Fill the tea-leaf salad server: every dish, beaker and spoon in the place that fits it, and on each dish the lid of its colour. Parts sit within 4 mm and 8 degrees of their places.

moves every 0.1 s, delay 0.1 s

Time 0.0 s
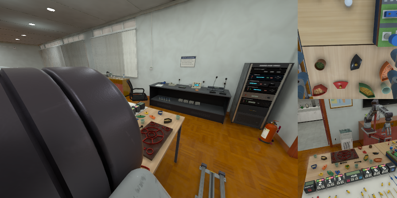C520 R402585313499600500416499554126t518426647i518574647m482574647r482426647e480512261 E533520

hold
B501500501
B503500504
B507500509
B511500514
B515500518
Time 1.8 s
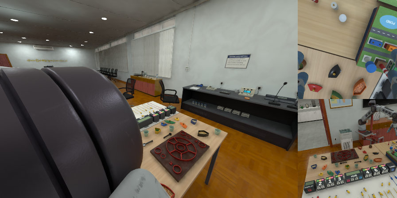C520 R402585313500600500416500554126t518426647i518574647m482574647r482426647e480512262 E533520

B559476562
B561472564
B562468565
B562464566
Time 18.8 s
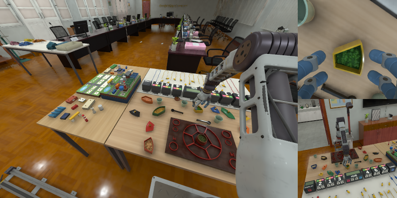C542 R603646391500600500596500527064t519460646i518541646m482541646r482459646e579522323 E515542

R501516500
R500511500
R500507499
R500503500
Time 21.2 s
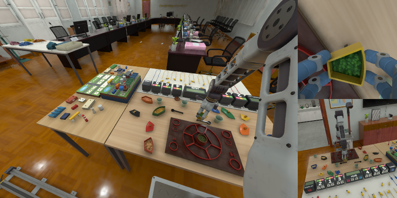C542 R595641362500600501567499574047t519468646i518531646m482532646r482467646e576504311 E515542

R488501454499475500500
R491505467499481500500
R495507480499488501500
R498505491
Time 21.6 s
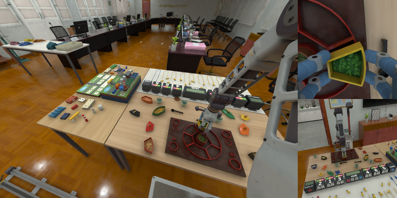C542 R590643344500600500537500593047t519468646i518531646m482532646r482467646e575496303 E515542

R499502497
hold
R500500500
hold
R500501501
R500503501500501500500
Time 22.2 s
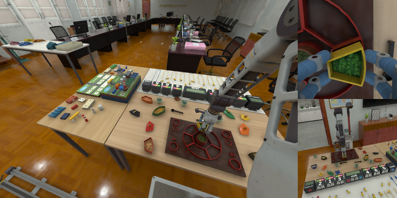C542 R590643343500600500537500593047t519468646i518531646m482532646r482467646e575496304 E515542

R500506501
R500508500
R500509500
R500508500
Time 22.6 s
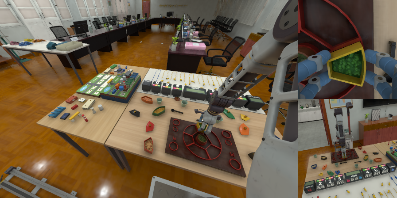C542 R590646343500600500538500593047t519468646i518531646m482532646r482467646e575498305 E515542

R500505500
hold
hold
R500501500t499507499i500486497m500486497r500515497
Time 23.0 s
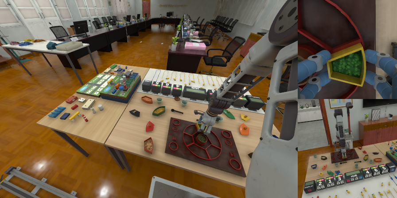C542 R590648343500600500538500593047t519468646i518531646m482532646r482467646e576500307 E515542

Rt499501500i500495499m500495499r500506499
R500501500t499494500i500505500m500505500r500496500
Rt499492500i500509500m500508500r500493500
Rt499492500i500510500m500509500r500493500
R500499500i500507500
R500493500t500499500i500502500m500502500r500498500
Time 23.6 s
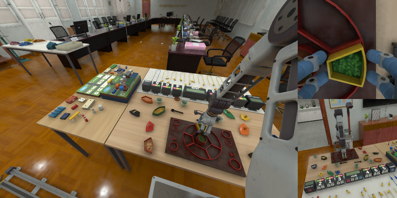C542 R590648343500600500538500593062t518460646i518538646m482538646r482461646e576500307 E515542

R500487500
R498483501
R495482503500498500500
R485488510500494500500
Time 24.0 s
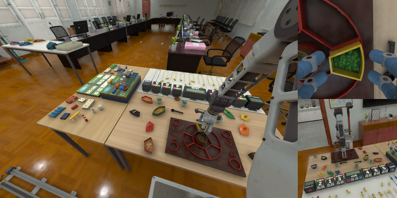C542 R589643343500600500538500593066t518459646i518541646m482541646r482459646e575497304 E515542

R473496518500489500500
R459500526500483500500
R450500532500479500500
R446500534500478500500
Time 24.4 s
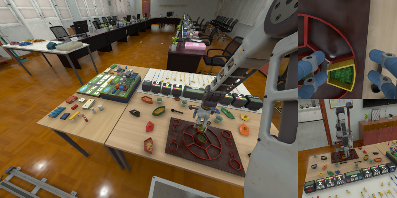C542 R578640351500600500522500597065t518459646i518541646m482541646r482459646e567496306 E515542

R445500535500478500500
R444500535500477500500
R444501535500477501500
R445500535500477501500
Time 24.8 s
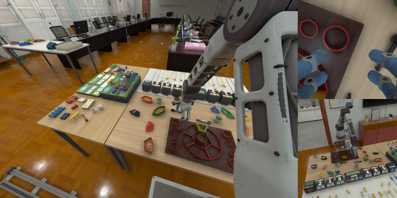C542 R555640366501600500489500599065t518459646i518541646m482541646r482459646e552500312 E515542

R446501535500477500500
R449503533501479500500
R455506529501482501500
R467509521500487501500
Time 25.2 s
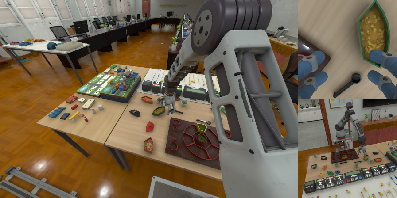C542 R531641381501600500456501590065t518459646i518541646m482541646r482459646e538508318 E515542

R479511513500491501500
R491507506
hold
R500500500
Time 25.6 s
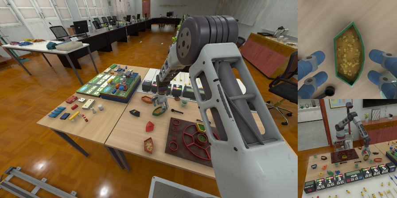C542 R521644387500600500444500583065t518459646i518541646m482541646r482459646e533515322 E515542

hold
R500501500
R500507501500501500500
R500513502500502500500
R500516502
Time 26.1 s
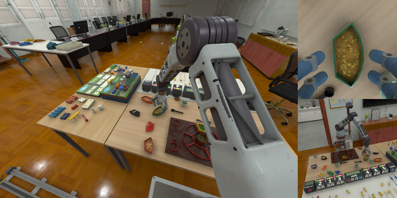C542 R521645388500600500444500583065t518459646i518541646m482541646r482459646e533516323 E515542

R500515501
R500512500
R500507500
hold
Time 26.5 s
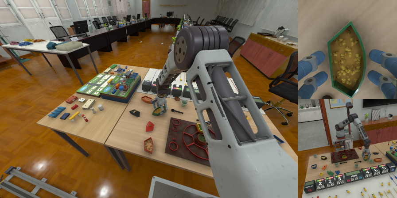C542 R521652388500600500445500584065t518459646i518541646m482541646r482459646e532520325 E515542

R500501500
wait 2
R500501500t500504500i500496500m500496500r500504500
Rt500507500i500493500m500493500r500507500
Rt500510500i500490500m500490500r500510500
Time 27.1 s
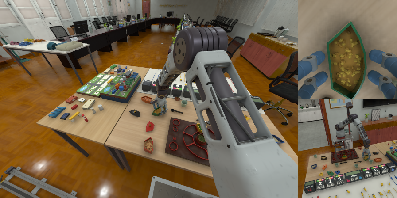C542 R521653388500600500445500584064t518460646i518540646m482540646r482460646e532520326 E515542

Rt500505500i500495500m500495500r500505500
Rt500499500i500500501m500495500r500505500
R501499500500501500500t500503499i500494499m500494499r500505499
R506494496500505500500t500509499i500487498m500488498r500512498
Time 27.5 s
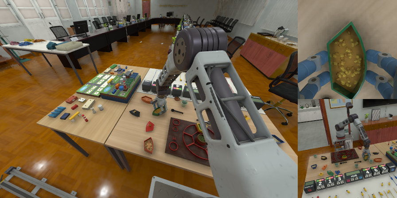C542 R521653388500600500445500584053t518466646i518535647m482534646r482466646e532520326 E515542

R514486490500510500500t500513498i500482496m500482496r500518496
R527473480500518500500
R538464472500526499500
R546466466500532499500
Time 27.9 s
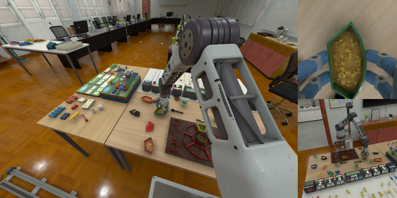C542 R527647383500600500459500591050t518467646i518533646m482533646r482467646e536513322 E515542

R550475463500536500500
R553486461500537500500
R553495461499537500500
R552500462499536500500
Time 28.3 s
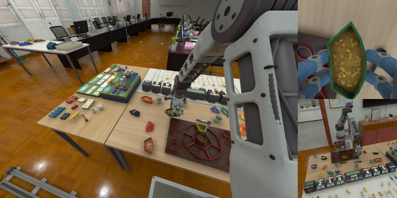C542 R548636368500600501509499600050t518467646i518533646m482533646r482467646e548498310 E515542

R552499462500536499500
R552499461500536499500
R552500461499537500500
R551500461499537500500
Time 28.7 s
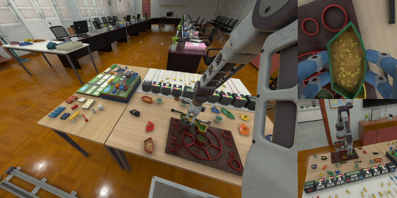C542 R574636349500600501565500576050t518467646i518533646m482533646r482467646e565491301 E515542

R551500462499536499500
R548500464500533499500
R543502469500529499500
R531505477499522500500
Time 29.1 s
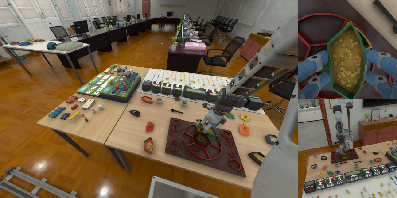C542 R593636334500600500593500538050t518467646i518533646m482533646r482467646e575489295 E515542

R519507486499513500500
R508505494500506499500
hold
hold
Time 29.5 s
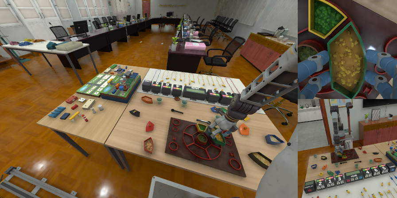C542 R602638327500600500599500515050t518467646i518533646m482533646r482467646e582490292 E515542

hold
R500500501
R501501501500499500500
R500507500
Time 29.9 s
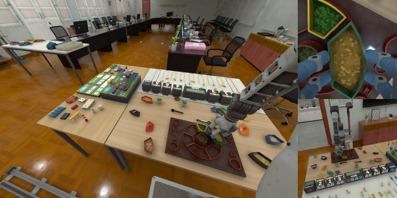C542 R602638327500600500599500516050t518467646i518533646m482533646r482467646e582490293 E515542

R500512500
R500514500
R500514500
R500512500
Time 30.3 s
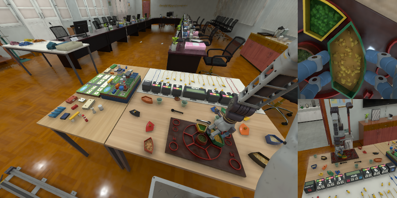C542 R602643327500600500599500516050t518467646i518533646m482533646r482467646e584493296 E515542

R500509500
R500504500
hold
hold
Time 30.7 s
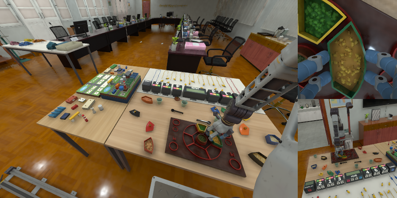C542 R602646327500600500599500516050t518467646i518533646m482533646r482467646e585496298 E515542

R500501500t500506499i500492499m500491499r500509499
Rt500500499i500499500m500499500r500501500
R500501500t500499500i500501500m500501500r500499500
hold
Rt500499500i500501500m500501500r500499500
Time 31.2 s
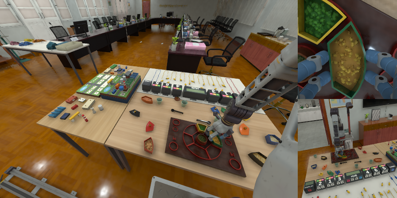C542 R602647327500600500599500516054t518465646i518535647m482535647r482465647e585496298 E515542

R500499500t500499500i500501500m500501500r500499500
R500493500t500495500i500505500m500505500r500495500
R501487500t500495500i500505500m500506500r500494500
R505485500500498500500m500504500r500495500
R511487500500496500500m500502500r500498500
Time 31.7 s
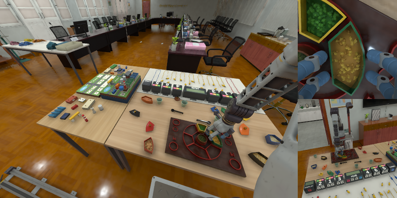C542 R603644327500600500599500516061t518462646i518538647m482538647r482462647e584494296 E515542

R526492500500491500500
R541497499500485500500
R555500499500480500500
R562500499500477500500
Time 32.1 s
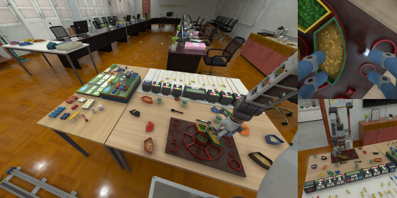C542 R616640327500600500594500533064t518460646i518540647m482540647r482460647e592494292 E515542

R566501500499475500500
R566500500500475500500
R566500499500475500500
R566500499500475499500
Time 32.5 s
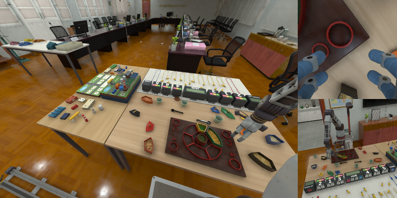C542 R641640327499600500579500561064t518460646i518540647m482540647r482460647e603500289 E515542

R566501499500475499500
R566500499500476500500
R566501499500476500500
R566501500500475499500
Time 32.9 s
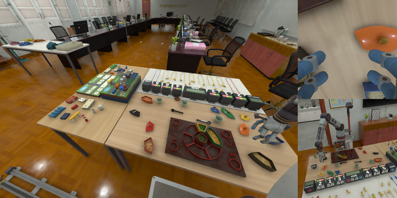C542 R673640326499600500548501588064t518460646i518540647m482540647r482460647e621514286 E515542

R562504499500477499500
R555508500501480499500
R540511500501485499500
R524512500500490499500
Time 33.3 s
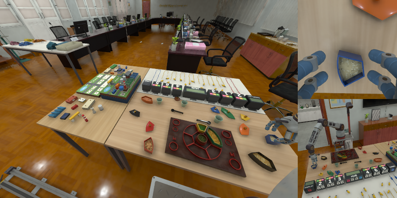C542 R696642326499600500520500598064t518460646i518540647m482540647r482460647e630527285 E515542

R511508500
hold
hold
R500500501500500500500
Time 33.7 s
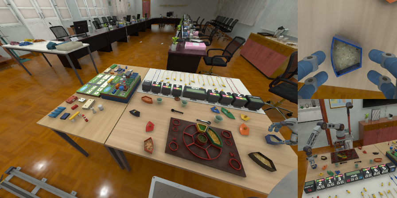C542 R703645325500600500511500599064t518460646i518540647m482540647r482460647e634533285 E515542

hold
R500500500
R499500500
R499506499
